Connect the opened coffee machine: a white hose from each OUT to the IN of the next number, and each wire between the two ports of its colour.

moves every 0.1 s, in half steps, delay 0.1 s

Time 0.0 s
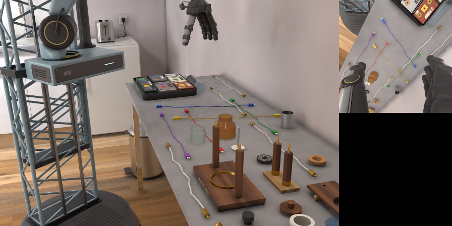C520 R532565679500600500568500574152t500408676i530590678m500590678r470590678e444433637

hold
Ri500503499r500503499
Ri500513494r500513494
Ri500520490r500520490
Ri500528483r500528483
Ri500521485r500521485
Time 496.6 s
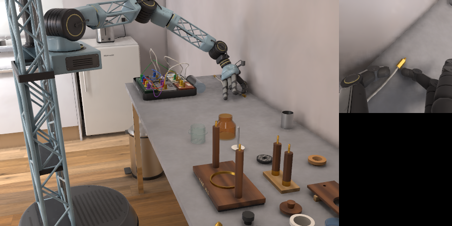C520 R594650730542578454438488423025t500475658i530624658m500523660r470624657e466535754

Rm500495500
Rt500503500m500495500
Rt500503500m500495500
Rt500503500m500495500
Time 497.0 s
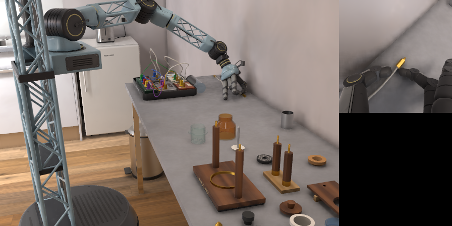C520 R594650730542578453437488423014t500479658i530624658m500517660r470624657e465536754

Rt500504500m500495500
Rt500504500m500495500
Rt500504500m500495500
Rt500504500m500495500
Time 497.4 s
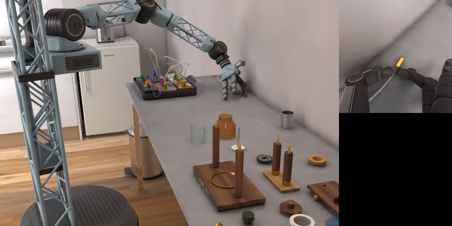C520 R594650730542578453437488423004t500483658i530624658m500511660r470624657e465536754

Rt500504500m500495500
Rt500505500m500494500
Rt500505500m500495499
Rt500505500
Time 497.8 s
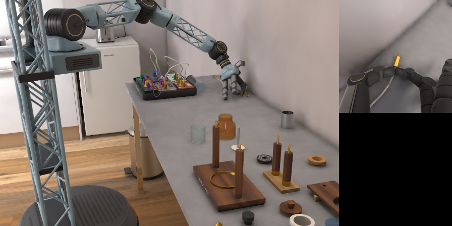C520 R594650730542578453437488423000t500487658i530624658m500507661r470624657e465536754

Rt500502498m500495497
Rt500505496i500498502m500490494r500497502
Rt500507495i500494505m500486491r500493506
Rt500508495i500490508m500485491r500493506
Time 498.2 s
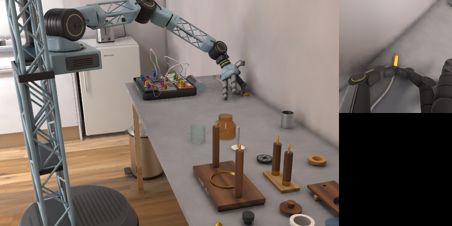C520 R594650730542578453437488423000t500487659i530623658m500507662r470624658e465536754

Ri500491507r500492506
Ri500492506r500492506
Ri500492505r500492506
Ri500492505r500492506
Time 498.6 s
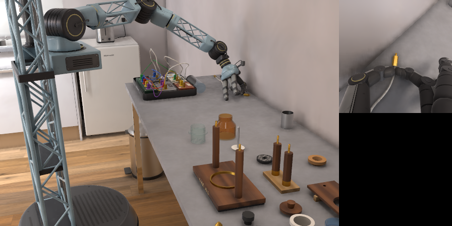C520 R594650730542578453437487423000t500487659i530613666m500506662r470618663e465536754

Ri500493504
Ri500493504r500492506
R502502501i500493504
R502498501i500494503
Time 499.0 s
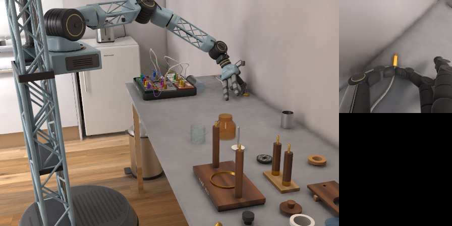C520 R594650730541578453438487423000t500487659i530604672m500506662r470616664e466536754

R502490501r500492506
R500478500i500497501
R500464500i500497501r500494504
R500452500i500497501m500487492
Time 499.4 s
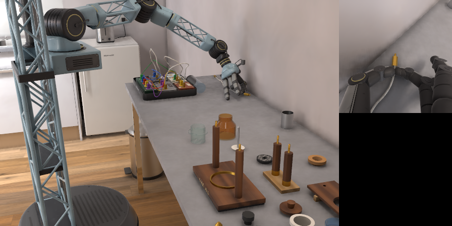C520 R594648730542578453438487423000t500487659i530598675m500506662r470610669e465534754

R500446500t500505496i500497501m500491494
R501458498t500505497i500499500m500492495r500498501
R500476500i500501499
Ri500503499
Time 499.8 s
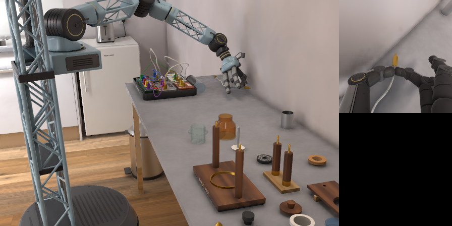C520 R594638730542578453438488423000t500487659i530594676m500506662r470607671e464527754

Rr500498501
R500500500
R499492493
R493476477502498501500r500499500
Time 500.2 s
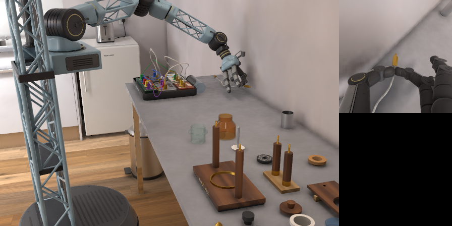C520 R594637730542578453438488423000t500487659i530597675m500506662r470604673e463527754

R488450456504496502500r500499500
R482426436505492504500r500498501
R479408423506490505500r500496502e489382472
R476398415506490505500m500491495e479388474
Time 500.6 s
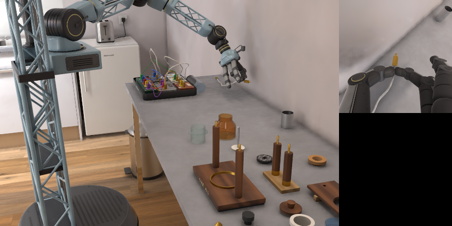C520 R591626720543580457441488420000t500487659i530597675m500506662r470602673e462514753

R476398420505488507500t500506496i500499500m500490493r500497501e479396470
R482406431505488509500m500489493r500497501
R487412443505486509500t500507495i500498501m500488492r500497501
R490416451506484510500t500508495m500487491r500497501
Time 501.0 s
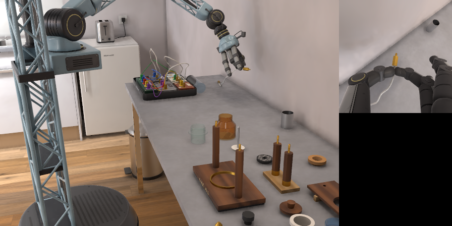C520 R586606705543583465449490415000t500487659i530596675m500506662r470597675e459491745

R491416458506482510500t500509495m500486491
R494414462506482512500
R497416465506480512500
R497414465505480513500
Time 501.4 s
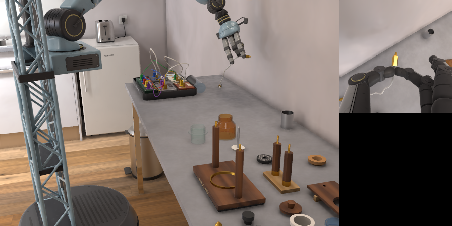C520 R585589697541587474462490408000t500487659i530595676m500506662r470595676e458470730

R496414463505480513500
R497414465505478513500
R496414467505478513500
R496414467505480513500
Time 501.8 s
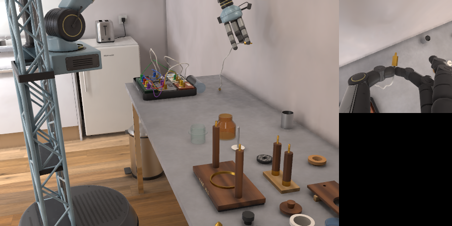C520 R584571690536591482477490403000t500487659i530595676m500506662r470595676e457455713

R497424470503482512500
R498442477502486510500
R501462485501490507500t500508495i500499500m500487492
R499478493500494504500t500505496m500490494r500499501
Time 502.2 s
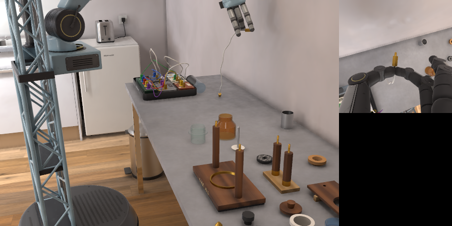C520 R583557685531594488489491401000t500487659i530595676m500506662r470595676e455447701

R500488496t500505497i500501500m500492495r500501500
Ri500502499
R500500500502500501500i500502499r500502499
R500500500i500502499
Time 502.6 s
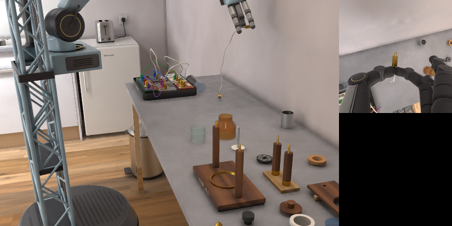C520 R583555684530595489492491401000t500487659i530595676m500506662r470595676e455446699

Rr500502499
hold
hold
hold
R498496514499494502500
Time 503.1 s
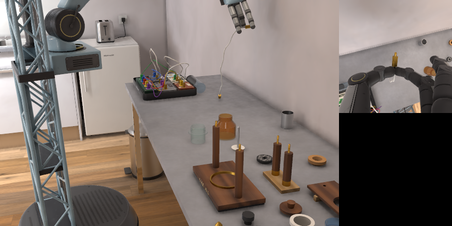C520 R583555684530595489492492401000t500487659i530597675m500506662r470597675e455446698

R494490531500490504500
R491482551498484508500
R488478563499480511500
R488478572498476513500
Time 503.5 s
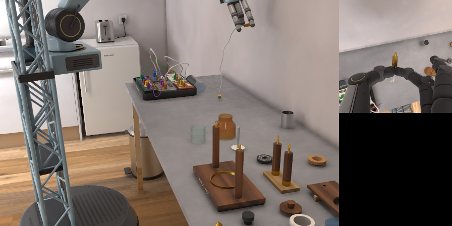C520 R582553690528596491498491400000t500487659i530597675m500506662r470597675e454445699

R488480572498474513500
R487482574498472514500
R484482575498472514500
R483484576495470515500m500491495
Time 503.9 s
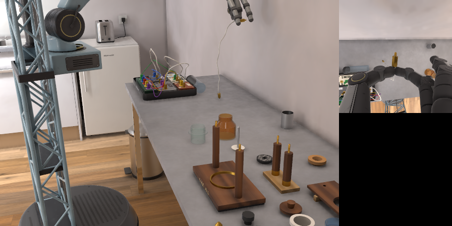C520 R579549705520598494517490402000t500487659i530597675m500506662r470597675e455447700

R482488575495468515500m500492495
R481494577492468516500
R477500576492470516500m500491495
R475506576490470515500m500492495
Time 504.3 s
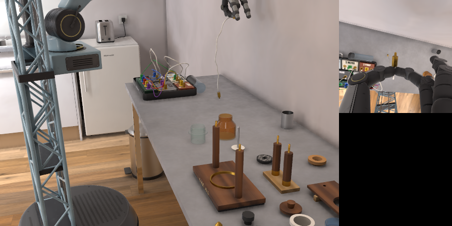C520 R575546720511599493539489409000t500487659i530597675m500506662r470597675e457450704

R472512573489470515500
R470516572489470515500
R468522571487470514500
R466524570488472512500
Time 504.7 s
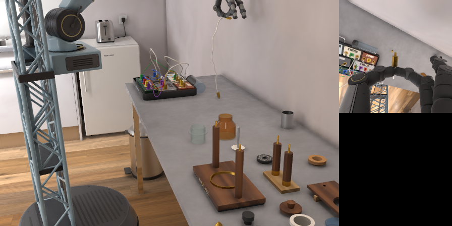C520 R570548736503599487559488420000t500487659i530597675m500506662r470597675e459456711

R464526567486472511500
R463528564486474511500
R460534561486476511500
R456538559487480509500
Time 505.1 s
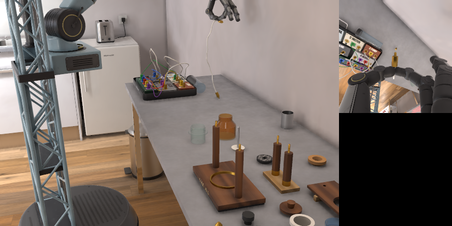C520 R562553749499597477575486435000t500487659i530597675m500506662r470597675e459462720

R454540554486482507500
R452542550486482507500
R452546550484482506500
R449548551484484506500
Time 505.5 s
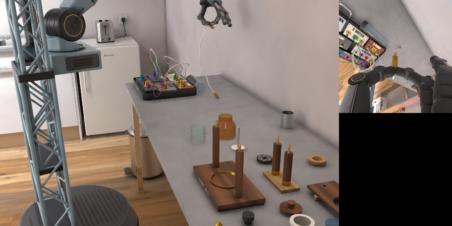C520 R553562761497594467584485448000t500487659i530597675m500506662r470597675e457468729

R446550554484484506500
R443550555484482506500
R442554557483482503500
R438560555483482503500
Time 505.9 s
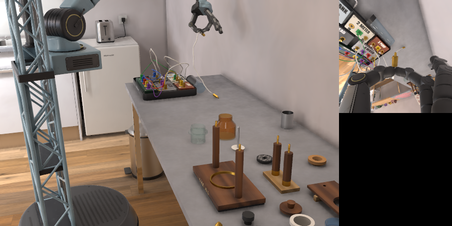C520 R542572771498590456590483461000t500487659i530597675m500506662r470597675e453475739

R434568550483482503500
R433576543484484501500
R430582540487484500500
R430586535487486500500
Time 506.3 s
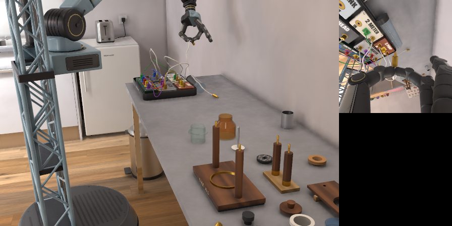C520 R529585782503584446595480474000t500487659i530597675m500506662r470597675e446483750

R430586531487486500500
R429590528487488498500
R429588528487488498500
R433582528490488497500
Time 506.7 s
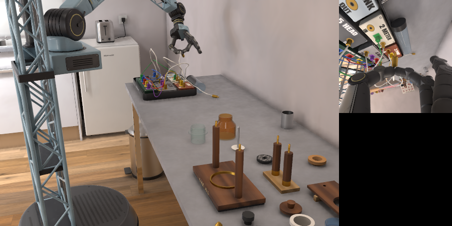C520 R515603788509578438597478486000t500487659i530597675m500506662r470597675e438492759

R441576525490488497500
R453558520492490498500
R464544514496494500500
R478526509498496499500m500491495
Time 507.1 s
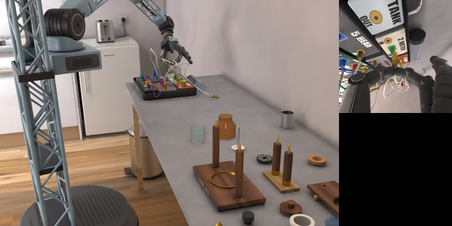C520 R503619793515573434597476496000t500487659i530597675m500506662r470597675e430502767

R487516505m500492495
hold
R498502499
hold
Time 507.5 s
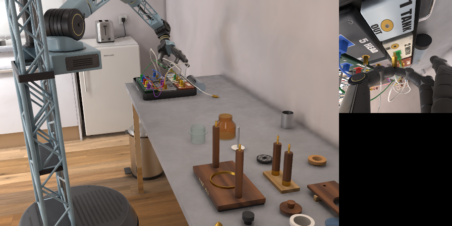C520 R500623795517572433597476498000t500487659i530597675m500506662r470597675e428505769

hold
hold
hold
R504508500490494502500
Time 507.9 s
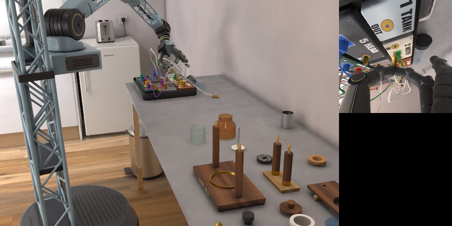C520 R499623795517573433597476498000t500487659i530597675m500506662r470597675e428505769

R507518499480488504500
R510528498476482504500m500491495
R509526495477482502500
R508520493484488501500m500492495
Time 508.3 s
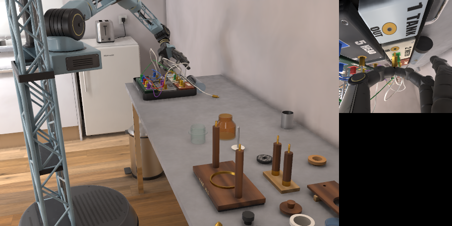C520 R501627794521564426597479509000t500487659i530597675m500506662r470597675e428513771

R504514491491494500500
R505506489
R502504487
R502504492
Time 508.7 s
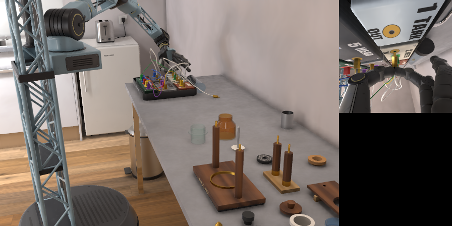C520 R502629792524560424597480515000t500487659i530597675m500506662r470597675e427519773

R501504498
R500502500
R500502500
R501500503
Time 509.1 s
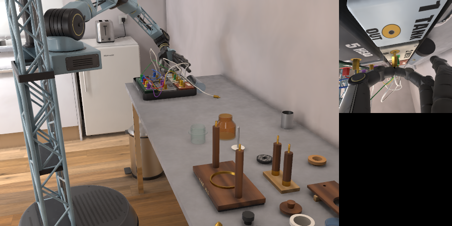C520 R502630792524560424597480515000t500487659i530597675m500506662r470597675e427519772

R502498505502498501500
R501496507505498503500
R501496507508498502500
R502496510510498503500
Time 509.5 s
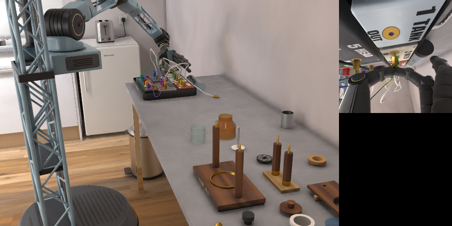C520 R503629793524562425597480515000t500487659i530597675m500506662r470597675e427518772

R503496512509498504500
R503496512509500504500
R502498510509500504500
R502498510509498504500
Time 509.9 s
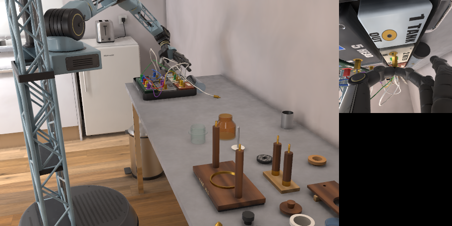C520 R503629796523567430597482514000t500487659i530597675m500506662r470597675e428515771

R502498510507498503500
R503498508
hold
R500500500
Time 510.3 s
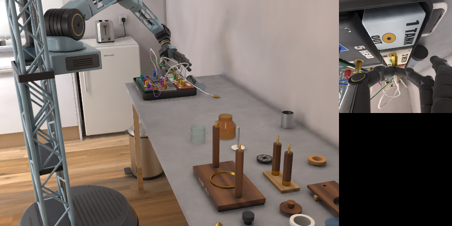C520 R503629798523570432597483515000t500487659i530597675m500506662r470597675e429513770

hold
hold
hold
R501488498
R500478496
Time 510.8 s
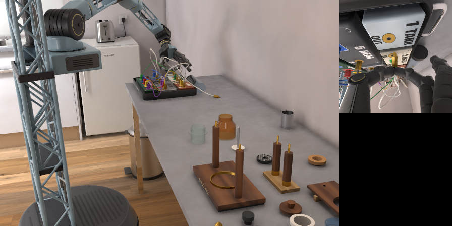C520 R503629798523570432597483515000t500487659i530597675m500506662r470597675e429513770

R495480491503500499500
R493490486
R493496486
R496498489
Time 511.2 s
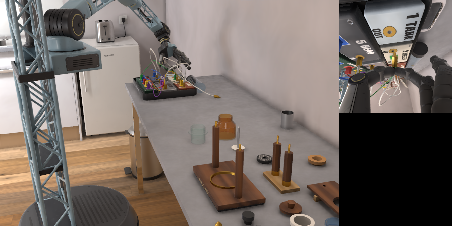C520 R503626796523571433597482515000t500487659i530597675m500506662r470597675e428508769

R498500495
R499500497
hold
hold
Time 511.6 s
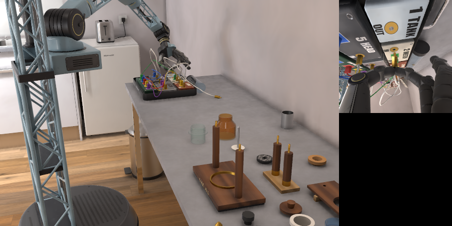C520 R502626795523571433597482515000t500487659i530597675m500506662r470597675e428507769

R499506497493500497500
R498512495485502495500
R498518495481504493500m500491495
R501514494483504494500m500492495
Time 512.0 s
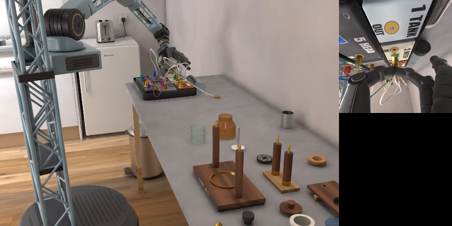C520 R502627794524567430597481515000t500487659i530597675m500506662r470597675e427511771

R500510491
R501506489496500498500
R502504487
R503504490
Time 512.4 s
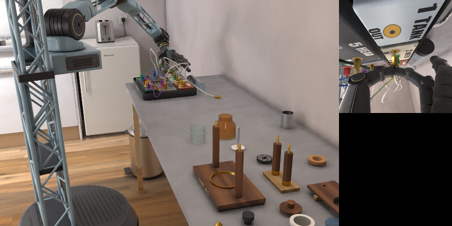C520 R502629792524561424597480515000t500487659i530597675m500506662r470597675e427517772

R503504495
R503504499
hold
R499502502
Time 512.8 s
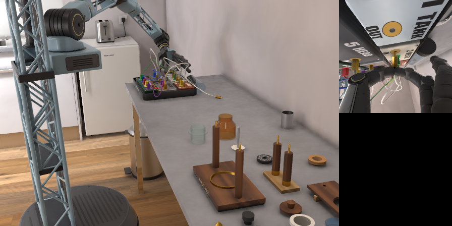C520 R502630791524561424597480515000t500487659i530597675m500506662r470597675e427518772

R499500502
R500498504502500501500
R501496507505498503500
R502494510508498502500
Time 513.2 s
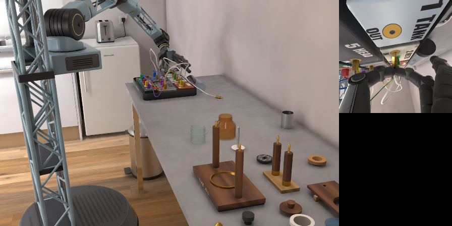C520 R502630792524561424597480515000t500487659i530597675m500506662r470597675e427518772

R502494510510498503500
R502496510509500504500
R502496510509498504500
R500496509510498503500
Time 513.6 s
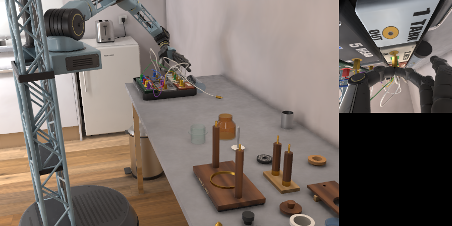C520 R503629794524566429597481515000t500487659i530597675m500506662r470597675e428514771

R499496511510498503500
R502498510509498504500
R504500511507498503500
R502500510508500502500
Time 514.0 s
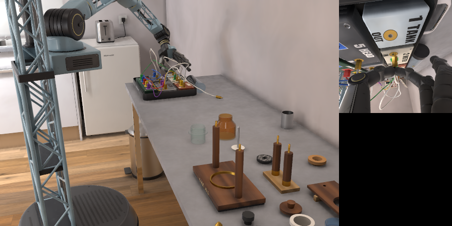C520 R503629796523571433597482515000t500487659i530597675m500506662r470597675e428510770

R501498507506500501500
hold
hold
hold
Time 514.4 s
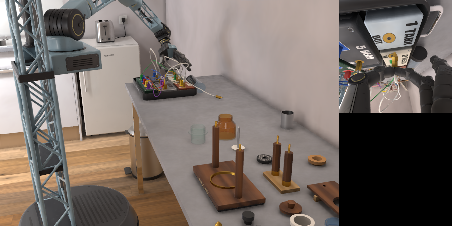C520 R503629798523574436597482515000t500487659i530597675m500506662r470597675e429509769

R499488497
R498478495497500501500
R497480488496500500500
R495494482494502499500
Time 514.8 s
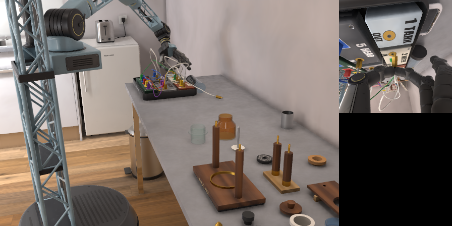C520 R503627797523573436597483515000t500487659i530597675m500506662r470597675e429507769

R494500484
R496502489496500500500
R499500493
R500500496498500499500
